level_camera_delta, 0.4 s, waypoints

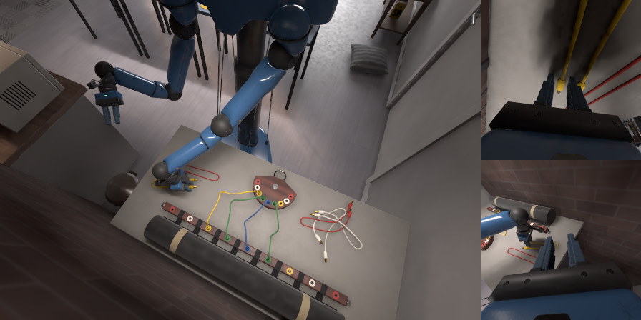R -562 775 557, 15 42 -89, -99 0 -17, 27. L -274 1064 357, 31 95 0, 1 0 100, 27. Base. Camera 1080, -1 90 43, 100 1 0

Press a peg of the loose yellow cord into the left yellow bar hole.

R501500500 L500501501500501501473 B500501500
